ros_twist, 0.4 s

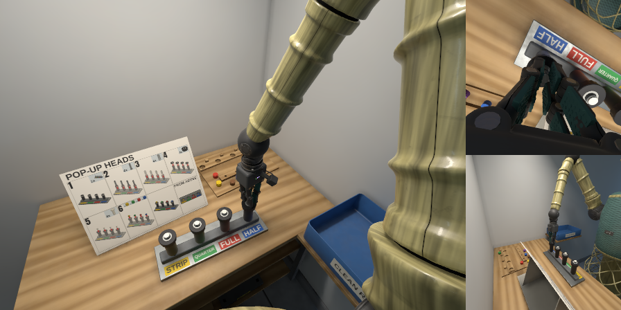R 527 -256 162, 0 0 -100, -28 96 0, 10. Base. Camera 130 -33 712, 72 -30 -63, -38 -93 0

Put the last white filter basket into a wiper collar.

twist: {linear: {x: 0.001, y: -0.002, z: -0.008}, angular: {x: 0.00, y: 0.00, z: 0.00}}
gripper: {position: 0.000}
cmd_vel: {linear: {x: 0.000, y: 0.000}, angular: {z: 0.000}}
